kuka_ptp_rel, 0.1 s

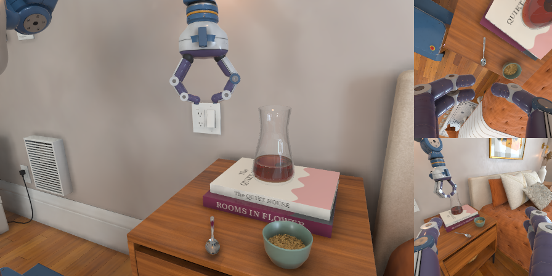R joints 134 35 128 107 -61 -98, 539 -137 340, 65 74 -13, 75 -66 1, 126, tips 0 -75 146, 12 74 147, -12 74 147. L joints 135 4 87 7 -43 -162, 610 219 279, 6 -13 -99, 90 43 0, 21, tips 0 20 129, 12 -18 131, -12 -18 131. Torso joints 687. Camera 844 -239 361, -44 85 -28, 89 44 -4

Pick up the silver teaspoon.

R: PTP_REL {A1 0.23, A2 0.24, A3 0.07, A4 -0.13, A5 0.27, A6 0.05}
L: PTP_REL {A1 0.01, A2 -0.02, A3 -0.14, A4 -0.01, A5 -0.15, A6 0.03}
SET_torso({t1 -7.5})
